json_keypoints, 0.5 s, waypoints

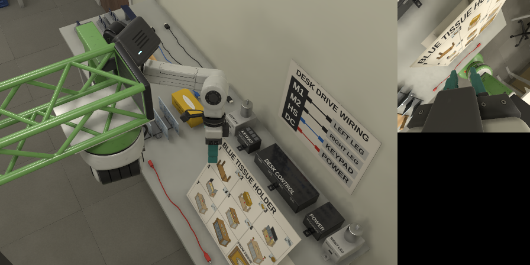R 637 58 309, -16 -27 -95, -49 -81 32, 32. Base. Camera 221 -558 1370, 31 53 -79, 86 -51 0
{"arm": {"points": [656.6, 91.2, 422.6, 649.6, 79.6, 300.6, 624.3, 37.2, 317.2]}, "base": [0.0, 0.0, 0.000]}

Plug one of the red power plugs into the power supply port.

{"arm": {"points": [585.8, 171.3, 380.1, 585.4, 169.7, 257.3, 590.7, 119.2, 269.0]}, "base": [0.0, -0.1, 0.000]}
